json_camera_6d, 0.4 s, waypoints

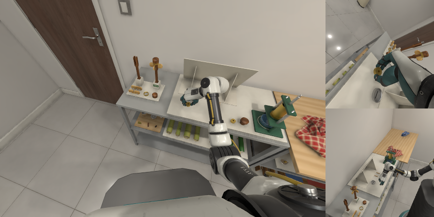R 155 -28 756, 4 40 92, -99 -13 10, 21, tips 15 29 124, 23 65 126, 5 65 125, -9 40 57, -21 40 52. Base. Camera 705, 0 -61 -79
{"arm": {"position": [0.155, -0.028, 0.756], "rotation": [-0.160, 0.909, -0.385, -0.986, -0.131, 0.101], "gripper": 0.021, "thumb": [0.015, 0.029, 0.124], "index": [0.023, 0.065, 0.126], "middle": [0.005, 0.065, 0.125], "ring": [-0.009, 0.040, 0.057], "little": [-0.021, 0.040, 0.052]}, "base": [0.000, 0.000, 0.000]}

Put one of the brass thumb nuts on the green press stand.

{"arm": {"position": [0.218, -0.039, 0.706], "rotation": [-0.276, 0.888, -0.368, -0.959, -0.226, 0.172], "gripper": 0.005, "thumb": [0.018, 0.061, 0.111], "index": [0.021, 0.045, 0.118], "middle": [0.005, 0.049, 0.118], "ring": [-0.010, 0.041, 0.056], "little": [-0.021, 0.040, 0.051]}, "base": [0.000, 0.000, 0.000]}
